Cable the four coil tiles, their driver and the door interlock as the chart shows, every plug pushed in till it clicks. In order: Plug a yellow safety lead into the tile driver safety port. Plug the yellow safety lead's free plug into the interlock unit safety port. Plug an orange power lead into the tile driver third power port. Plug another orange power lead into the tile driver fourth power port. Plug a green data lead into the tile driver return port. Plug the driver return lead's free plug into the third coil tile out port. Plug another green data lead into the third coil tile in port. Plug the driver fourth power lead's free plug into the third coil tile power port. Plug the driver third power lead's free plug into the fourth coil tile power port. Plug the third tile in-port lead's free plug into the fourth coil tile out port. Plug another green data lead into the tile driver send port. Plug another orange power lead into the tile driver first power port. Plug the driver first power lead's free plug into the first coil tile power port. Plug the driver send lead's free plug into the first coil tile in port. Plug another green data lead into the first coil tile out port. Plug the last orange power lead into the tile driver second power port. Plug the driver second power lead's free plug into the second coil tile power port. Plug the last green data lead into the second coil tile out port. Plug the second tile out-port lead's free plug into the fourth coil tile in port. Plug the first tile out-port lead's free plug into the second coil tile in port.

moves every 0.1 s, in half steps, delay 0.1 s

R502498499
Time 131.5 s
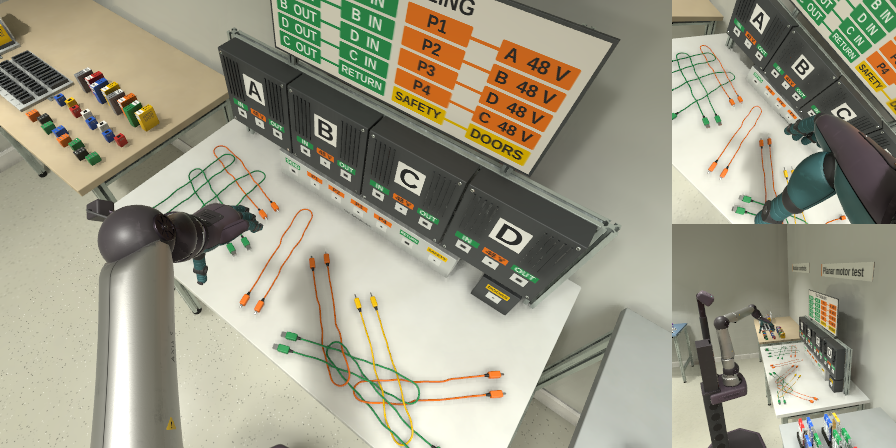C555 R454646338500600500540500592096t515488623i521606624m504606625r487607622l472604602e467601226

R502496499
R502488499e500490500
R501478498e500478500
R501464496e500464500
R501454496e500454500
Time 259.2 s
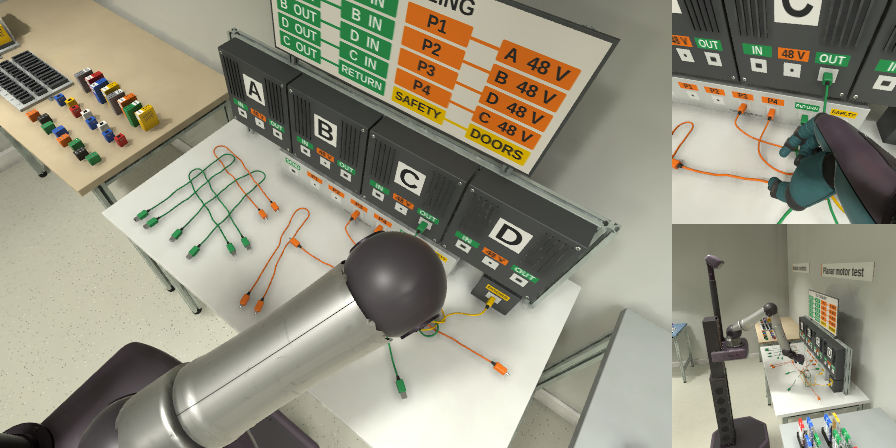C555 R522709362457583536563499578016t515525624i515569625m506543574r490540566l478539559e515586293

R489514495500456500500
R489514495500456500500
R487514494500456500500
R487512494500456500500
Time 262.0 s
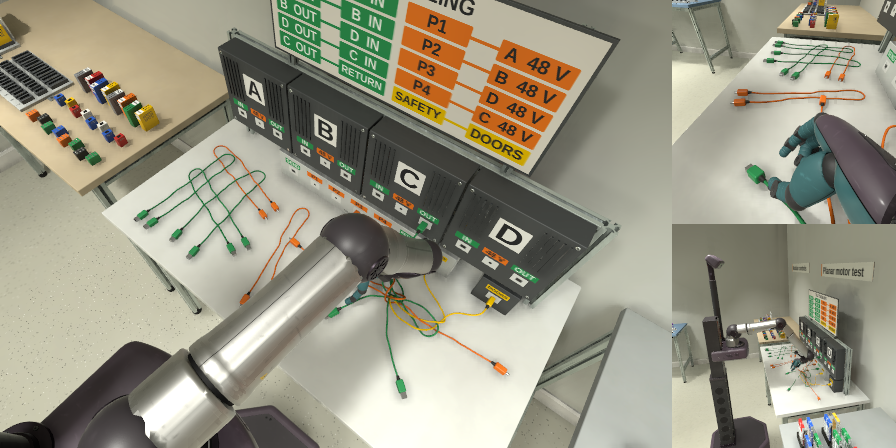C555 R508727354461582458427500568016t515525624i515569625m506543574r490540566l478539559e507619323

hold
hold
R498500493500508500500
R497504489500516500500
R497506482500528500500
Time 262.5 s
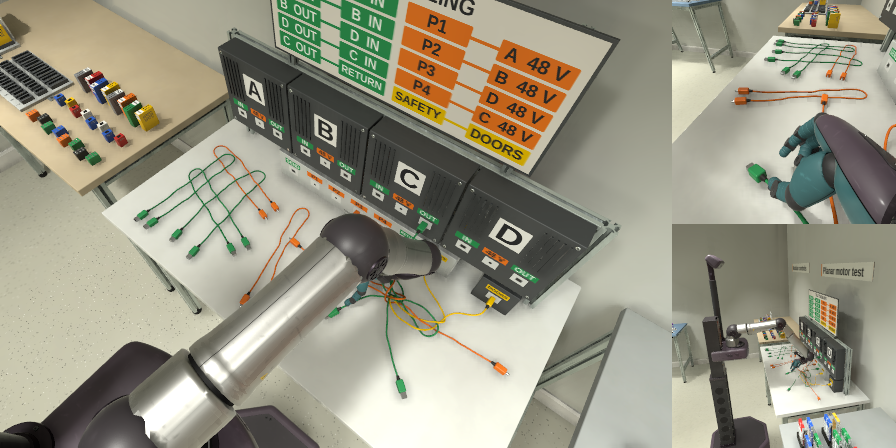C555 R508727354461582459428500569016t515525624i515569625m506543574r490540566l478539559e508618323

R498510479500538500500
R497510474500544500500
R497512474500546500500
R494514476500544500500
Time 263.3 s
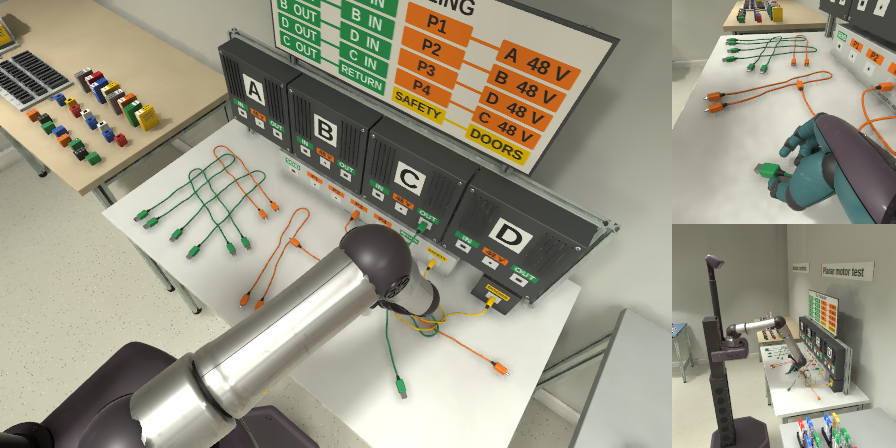C555 R506732348447582477461500592016t515525624i515569625m506543574r490540566l478539559e514613314

hold
hold
hold
hold
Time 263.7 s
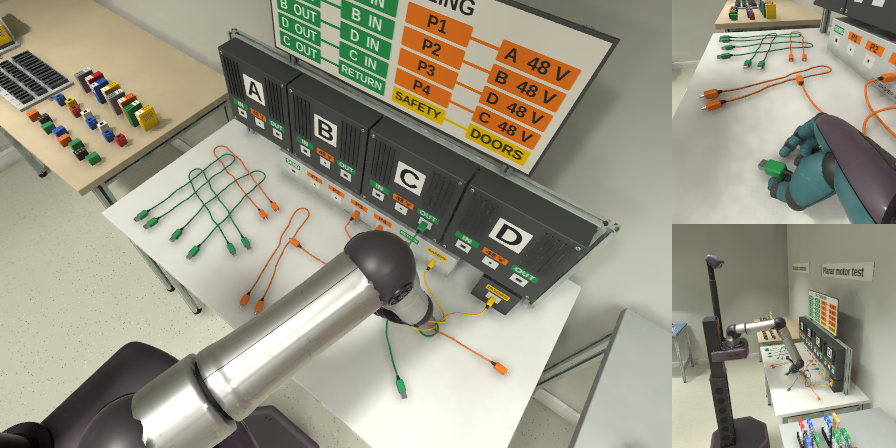C555 R504735347447582478463500593016t515525624i515569625m506543574r490540566l478539559e515614314

Rt501503500i500496500
hold
Ri500496500
Rt500503500i500496500
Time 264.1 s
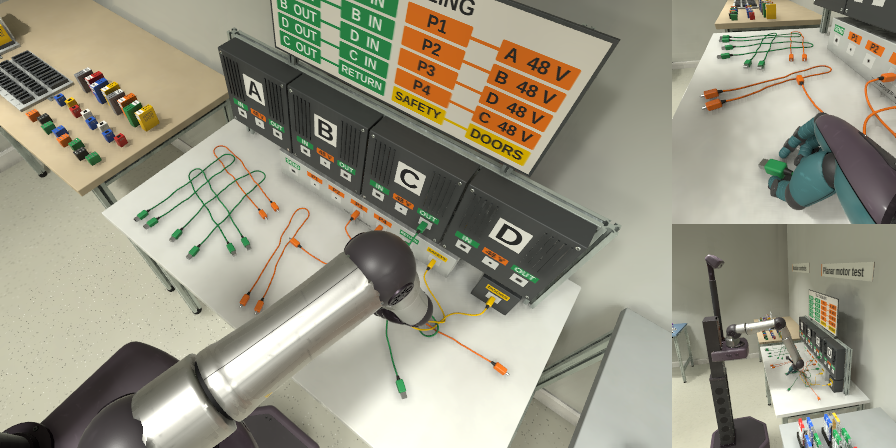C555 R504735347447582478463500593012t515527624i515566625m506543574r490540566l478539559e515614314

Ri500496500
Rt500503500i500495500
Rt499503500i500495500
Ri501495500
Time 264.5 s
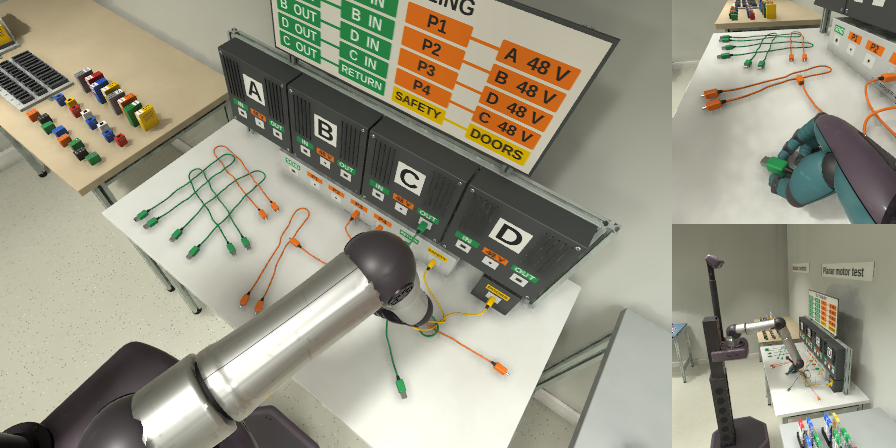C555 R504735347447582478463500593008t515530624i515562626m506543574r490540566l478539559e515614314

Rt500506499i501493498
Rt502515496i503485495m500500497r500500497l501501498
Rt502521493i503479491
Rm500500497r500500497l501501497
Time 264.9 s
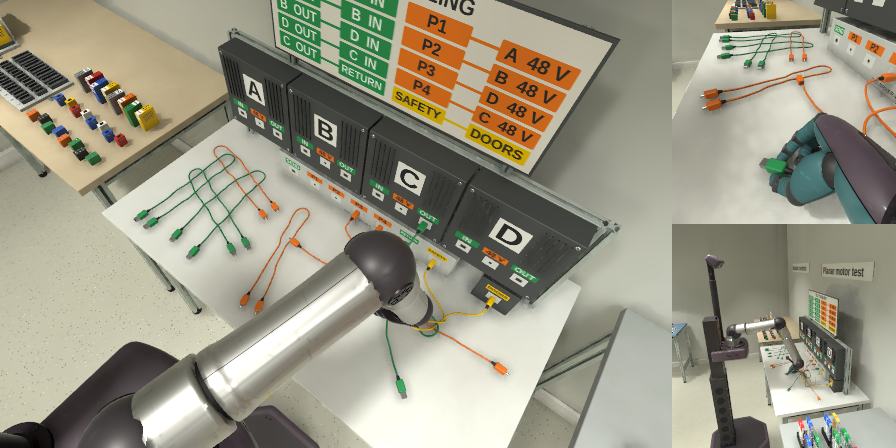C555 R504735347447582478463500593005t514531624i516558625m506543572r490540565l479539558e515614314

Ri504481492m500500497r500500497
Rm500500497l500500498
Rm500500497r500500497l500500498
Rm500500497r500500497l500500498
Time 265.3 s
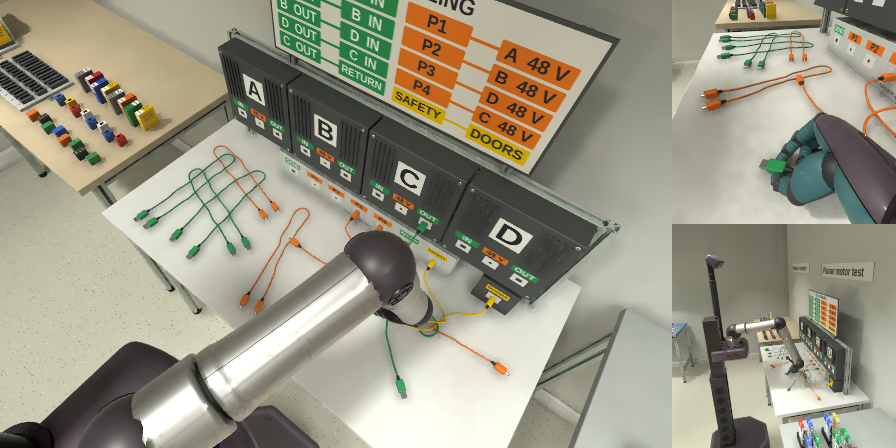C555 R504735347447582478463500593004t513532624i519558625m507543569r490540562l479540555e515614314

hold
Rm500500497r500500497l500501498
hold
hold
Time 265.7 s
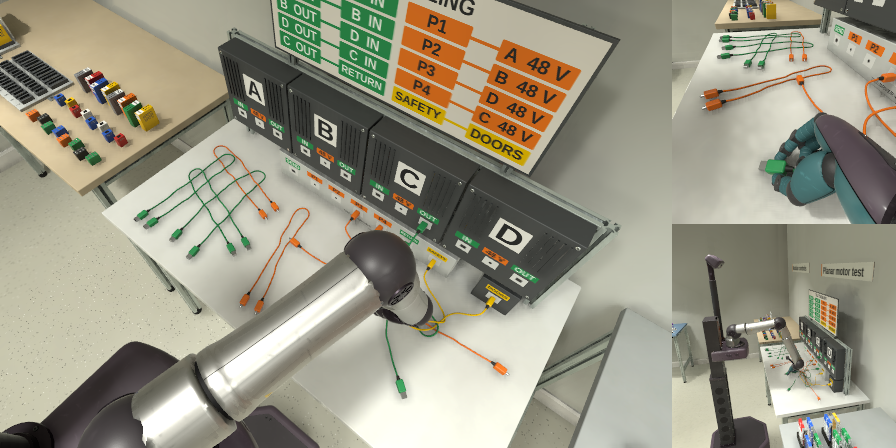C555 R504735347447582478463500593004t512532624i519557625m507543565r490540559l478541553e515614314

Rm500501498r500501498l500501498
hold
hold
Rm500501499r499501499
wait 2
Rr500501499
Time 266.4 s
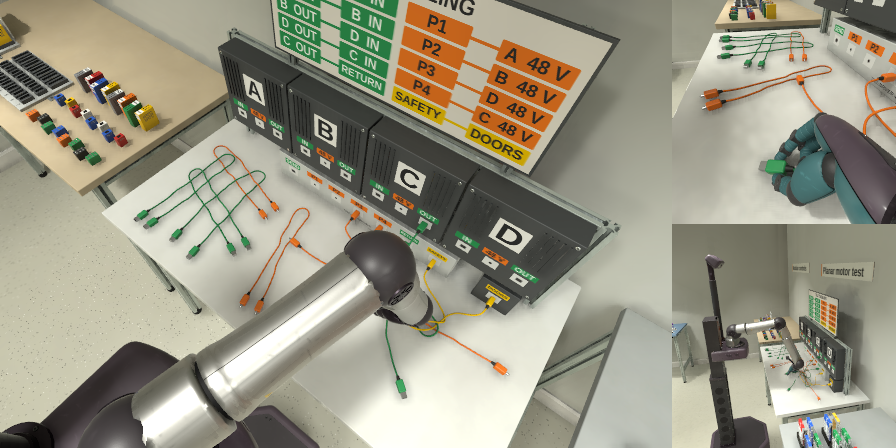C555 R504735347447582478463500593005t512532624i519557625m507545563r490542557l478542551e515614314

hold
Rt505514496i500486494m500499502r500500501l500499501
Rt503503499i498498498m500499506r500499504l501497503
Rt503495500i497509500m500499510r500498509l501498507
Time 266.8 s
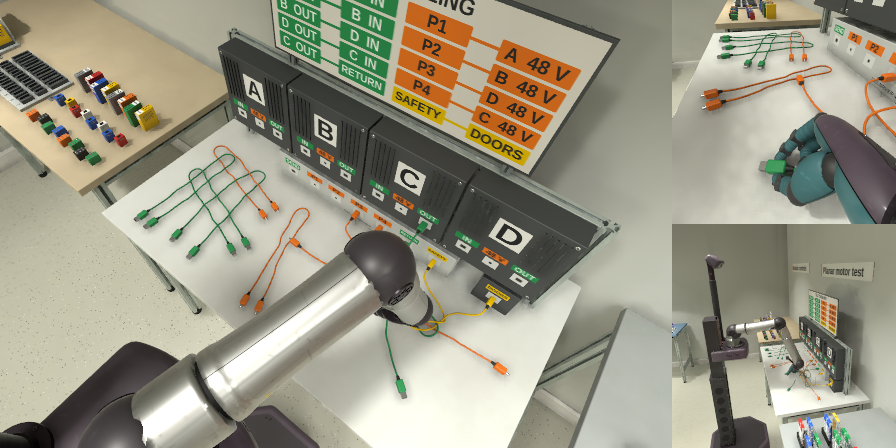C555 R504735347447582478463500593005t512532624i519558625m507545564r490542557l478541551e515614314

Rt503494501i498511501m500501507l501499505
Rt501494501i497511501m500500506l500500504
Ri498505500r500500502l500500502
Rt500499500i499501500m500499501l500500502
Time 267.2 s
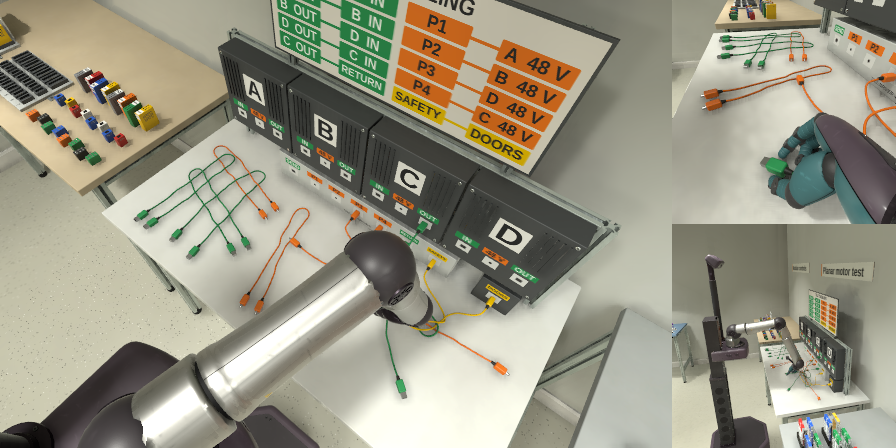C555 R504735347447582478463500593017t515525625i515569626m507544573r490541565l479539558e515614314

Ri500499500m500500501
Ri500499500
hold
R501494498
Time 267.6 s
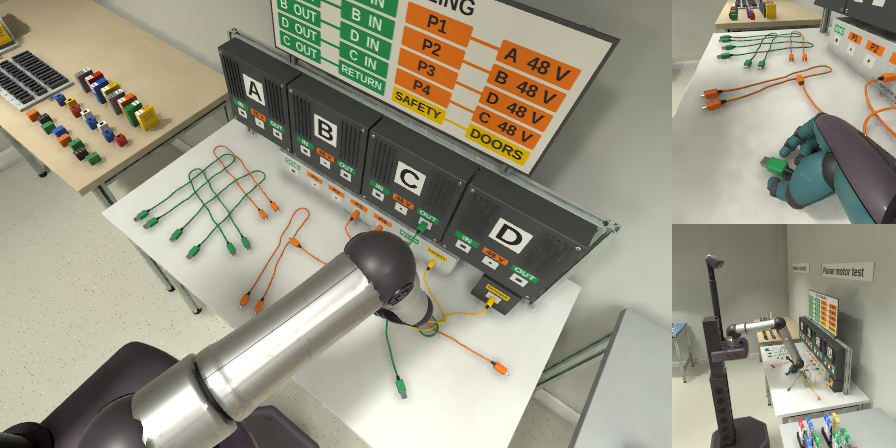C555 R504735347447582478463500593016t515525624i515569626m507544574r490541566l478539559e515614314

R499490498
R499490498500498500500
R497494497500494500500
R496500499
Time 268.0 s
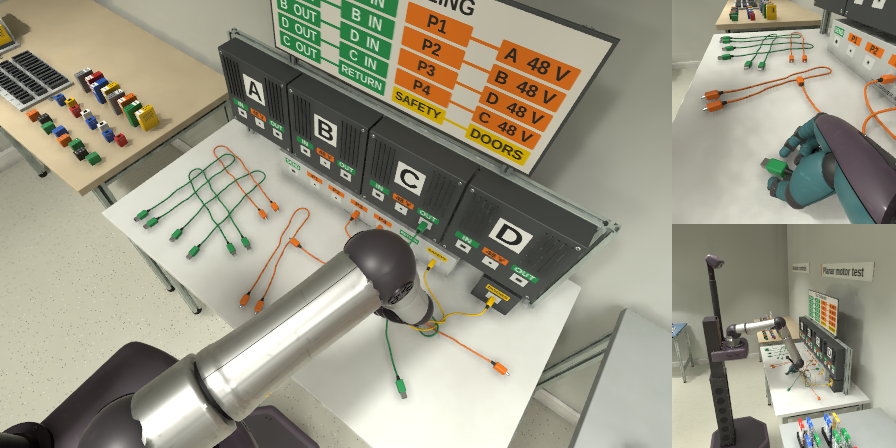C555 R504734347447582478462500592016t515525624i515569625m507544574r490541566l478539559e514613314

R498506499
R498508499
hold
hold
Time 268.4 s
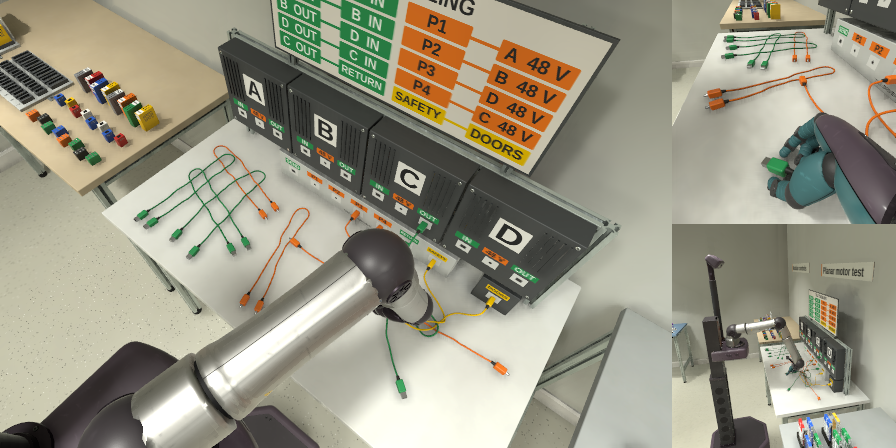C555 R504735347447582477460500592016t515525624i515569625m507544574r490541566l478539559e514615314

hold
hold
Rt500505500i500495500
hold
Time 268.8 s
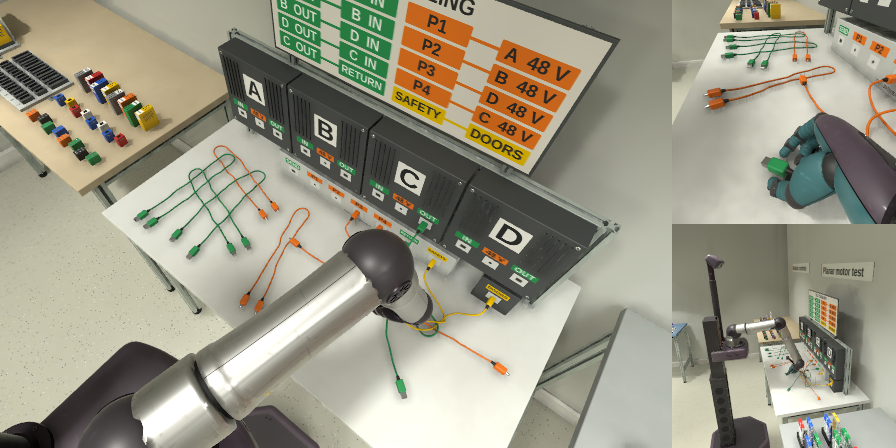C555 R504735347447582477460500592015t515526625i515568626m507544574r490541566l478539559e514615314

Rt500505500i500494500
Rt500505500i501494500
Rt500504500i501494500
Rt500505500i501494500
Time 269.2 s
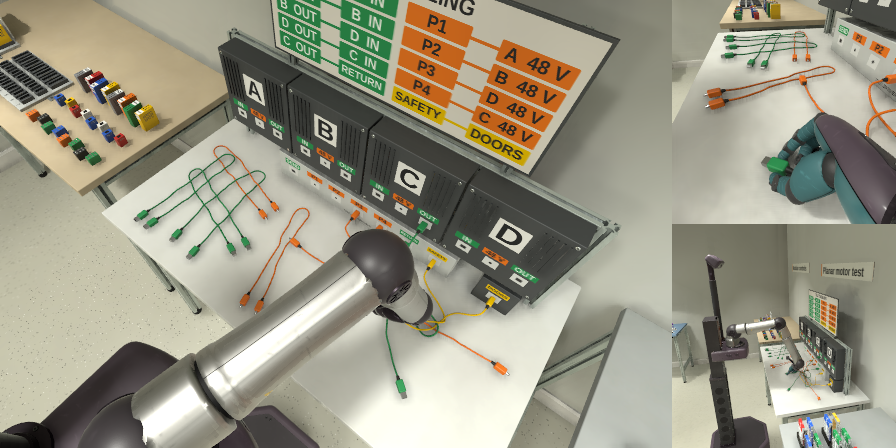C555 R504735347447582477460500592007t515531625i516562626m507544575r490541566l478539559e514615314

Rt500508498i501492498m500500499
Rt501516495i502484494m500500497r500500497l501500498
Rt502524492i504477491
Rm500500497r500500497l501500497
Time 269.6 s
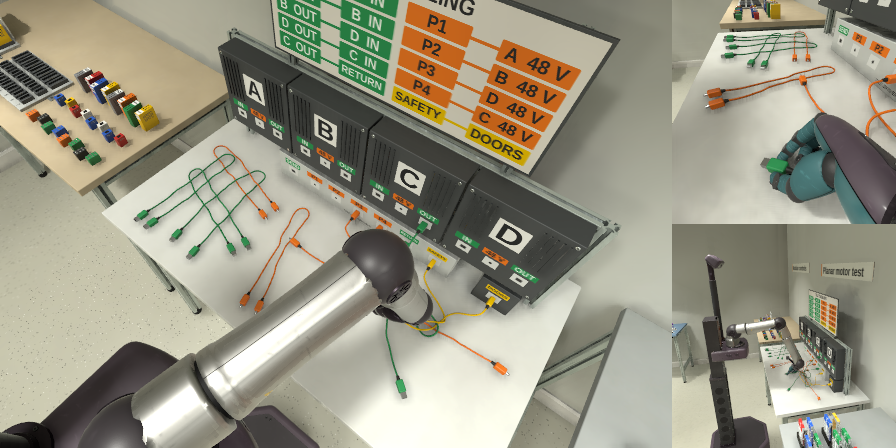C555 R504735347447582477460500592004t514532625i517559626m507544572r490541564l479539558e514615314

Rm500500497r500500497
Rt504522492m500500497l500500498
Rm500500497r500500497l500500498
hold
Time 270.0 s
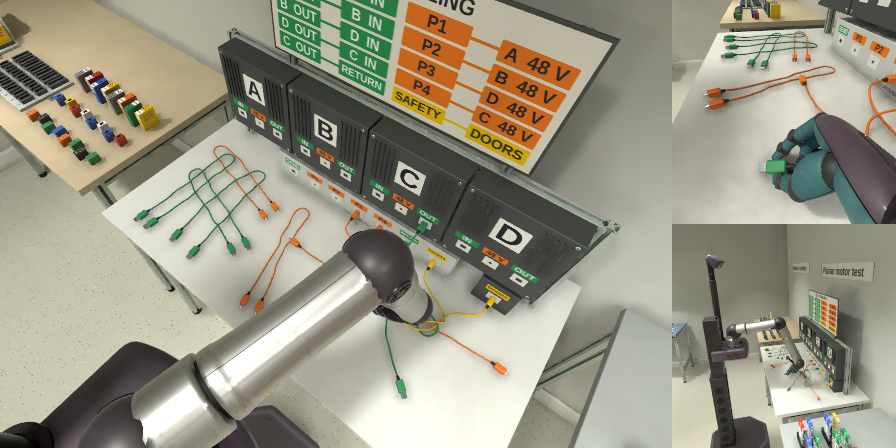C555 R504735347447582477460500592002t511534624i523557626m507544569r490541561l479540555e514615314

Rt506522492m500500497r500500497l500501498
hold
Rm500500497r500501497l500501498
hold
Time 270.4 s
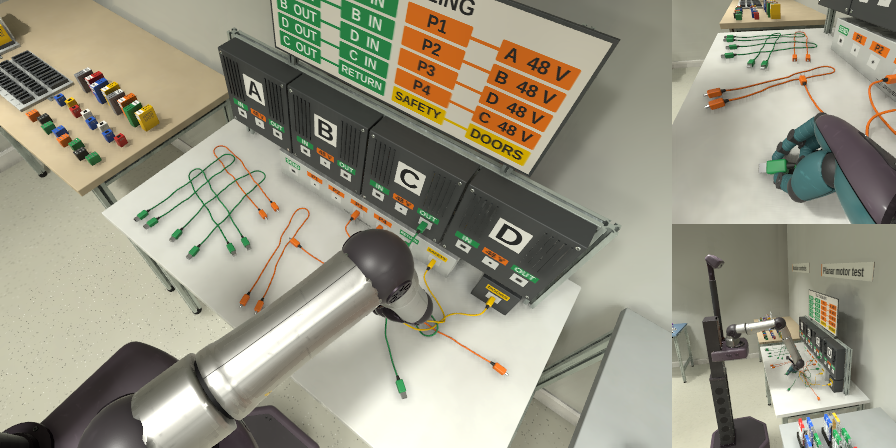C555 R504735347447582477460500592001t510534624i523557626m507544566r490541558l478541553e514615314

Rm500500497r500501498l500501498
hold
hold
Rm500501500r500501499
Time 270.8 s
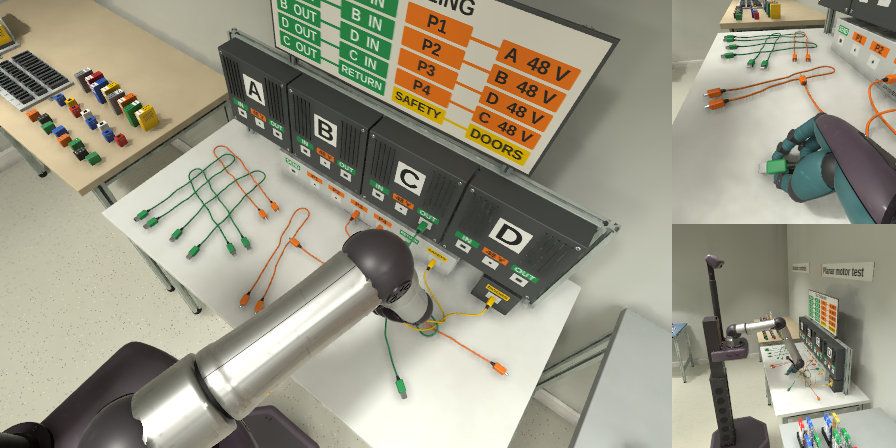C555 R504735347447582477460500592001t510535624i523557626m507544563r490542556l478542551e514615314

hold
hold
hold
hold
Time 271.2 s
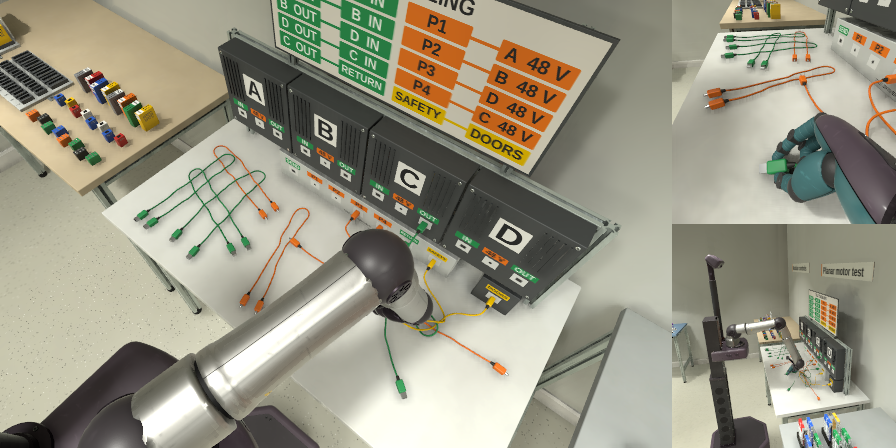C555 R504735347447582477460500592002t510535624i523557626m507545563r490543556l478542551e514615314

hold
hold
hold
hold
